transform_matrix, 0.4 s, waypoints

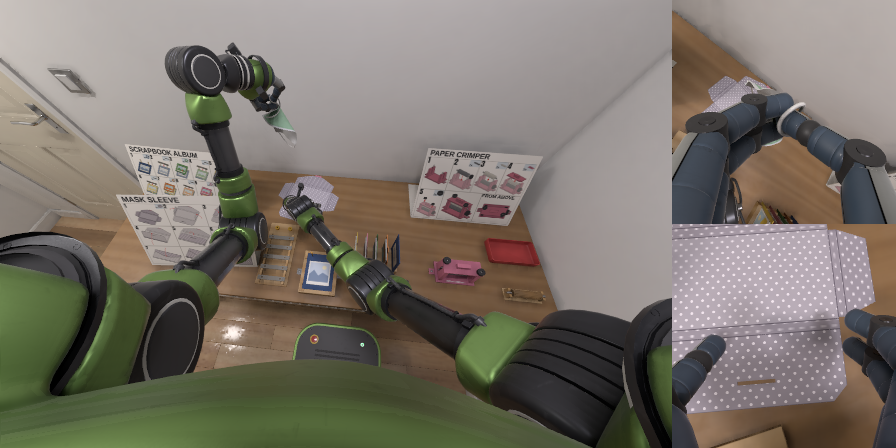R 638 192 61, 57 -18 -80, -22 -97 6, 90, tips 0 -54 145, 12 53 147, -12 53 147. L 676 242 499, 62 0 -79, 45 -82 35, 0, tips 0 3 142, 12 -2 144, -12 -5 145. Base. Head 6 60. Camera 101 9 861, 49 5 -87, 10 -99 0
right matrix: 0.793 -0.224 0.567 0.638 -0.144 -0.972 -0.183 0.192 0.592 0.064 -0.803 0.061; gripper: 0.090; thumb: 0.000 -0.054 0.145; index: 0.012 0.053 0.147; middle: -0.012 0.053 0.147
left matrix: 0.646 0.450 0.617 0.676 0.572 -0.820 -0.001 0.242 0.506 0.353 -0.787 0.499; gripper: 0.000; thumb: 0.000 0.003 0.142; index: 0.012 -0.002 0.144; middle: -0.012 -0.005 0.145
base: 0.000 0.000 0.000
head: 0.103 1.048

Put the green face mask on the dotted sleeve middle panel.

right matrix: 0.793 -0.220 0.568 0.641 -0.144 -0.974 -0.176 0.199 0.591 0.058 -0.804 0.024
left matrix: 0.646 0.449 0.617 0.675 0.571 -0.821 0.000 0.242 0.506 0.353 -0.787 0.499; thumb: 0.000 -0.012 0.133; index: 0.012 0.008 0.138; middle: -0.012 0.009 0.138
